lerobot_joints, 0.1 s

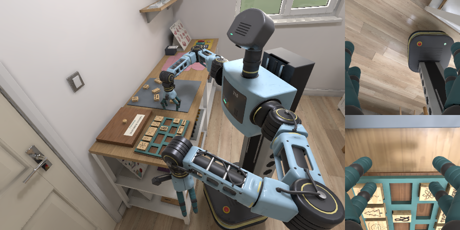R joints 99 91 -106 129 -94 84 71, 351 -342 77, 0 1 -100, -84 54 0, 72, tips 19 -44 131, 19 44 131, -19 44 131, -19 -44 131. L joints 100 68 -89 113 97 -98 135, 431 286 181, 0 0 -100, 0 -100 0, 112, tips 19 66 131, 19 -66 131, -19 -66 131, -19 66 131. Torso joints 664. Base. Camera 464 582 777, -9 -77 -64, -97 22 -12
{"right_j1.pos": 98.8, "right_j2.pos": 90.7, "right_j3.pos": -105.9, "right_j4.pos": 129.2, "right_j5.pos": -94.2, "right_j6.pos": 84.2, "right_j7.pos": 71.2, "right_grip.pos": 64, "right_thumb_x.pos": 18.9, "right_thumb_y.pos": -43.9, "right_thumb_z.pos": 130.7, "right_index_x.pos": 18.6, "right_index_y.pos": 43.9, "right_index_z.pos": 131.2, "right_middle_x.pos": -18.6, "right_middle_y.pos": 44.0, "right_middle_z.pos": 131.2, "right_ring_x.pos": -18.6, "right_ring_y.pos": -44.0, "right_ring_z.pos": 131.1, "left_j1.pos": 99.7, "left_j2.pos": 68.0, "left_j3.pos": -88.6, "left_j4.pos": 112.5, "left_j5.pos": 97.5, "left_j6.pos": -98.1, "left_j7.pos": 135.1, "left_grip.pos": 100, "left_thumb_x.pos": 18.6, "left_thumb_y.pos": 66.1, "left_thumb_z.pos": 131.0, "left_index_x.pos": 18.6, "left_index_y.pos": -66.1, "left_index_z.pos": 131.0, "left_middle_x.pos": -18.6, "left_middle_y.pos": -66.1, "left_middle_z.pos": 131.0, "left_ring_x.pos": -18.6, "left_ring_y.pos": 66.1, "left_ring_z.pos": 131.0, "t1.pos": 664.5, "forward.pos": 0.0, "left.pos": 0.0, "turn_left.pos": 0.0}

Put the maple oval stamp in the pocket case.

{"right_j1.pos": 100.9, "right_j2.pos": 102.5, "right_j3.pos": -106.7, "right_j4.pos": 126.6, "right_j5.pos": -95.6, "right_j6.pos": 86.6, "right_j7.pos": 57.1, "right_grip.pos": 64, "right_thumb_x.pos": 18.9, "right_thumb_y.pos": -44.1, "right_thumb_z.pos": 130.7, "right_index_x.pos": 18.6, "right_index_y.pos": 44.8, "right_index_z.pos": 131.1, "right_middle_x.pos": -18.6, "right_middle_y.pos": 43.9, "right_middle_z.pos": 131.3, "right_ring_x.pos": -18.6, "right_ring_y.pos": -44.1, "right_ring_z.pos": 131.1, "left_j1.pos": 99.8, "left_j2.pos": 67.9, "left_j3.pos": -88.5, "left_j4.pos": 112.4, "left_j5.pos": 97.5, "left_j6.pos": -98.3, "left_j7.pos": 135.1, "left_grip.pos": 100, "left_thumb_x.pos": 18.6, "left_thumb_y.pos": 66.1, "left_thumb_z.pos": 131.0, "left_index_x.pos": 18.6, "left_index_y.pos": -66.1, "left_index_z.pos": 131.0, "left_middle_x.pos": -18.6, "left_middle_y.pos": -66.1, "left_middle_z.pos": 131.0, "left_ring_x.pos": -18.6, "left_ring_y.pos": 66.1, "left_ring_z.pos": 131.0, "t1.pos": 663.3, "forward.pos": 0.0, "left.pos": -0.1, "turn_left.pos": 0.0}
